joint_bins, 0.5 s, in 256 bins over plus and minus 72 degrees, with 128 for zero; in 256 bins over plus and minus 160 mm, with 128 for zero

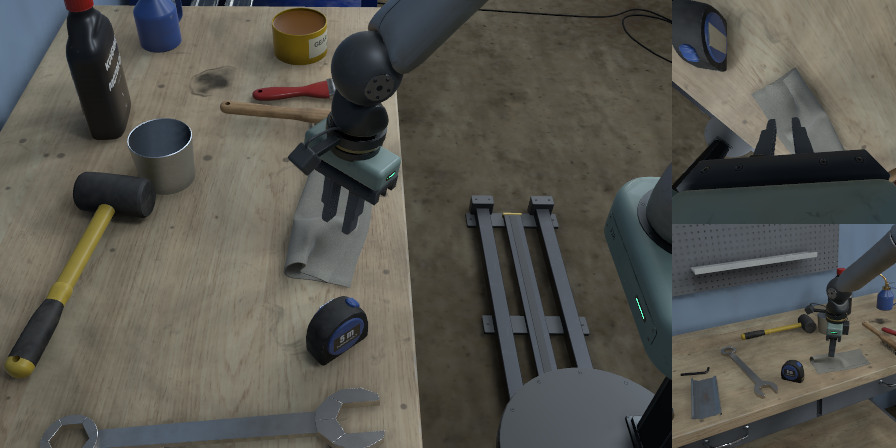R joints 13 25 24 110 -16 41 -34, 539 54 967, 13 0 -99, 80 -59 10, 22. Torso joints 518. Camera 533 699 1600, 1 -71 -71, -100 -2 0

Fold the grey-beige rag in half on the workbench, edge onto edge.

109 142 116 114 135 138 180 50 128
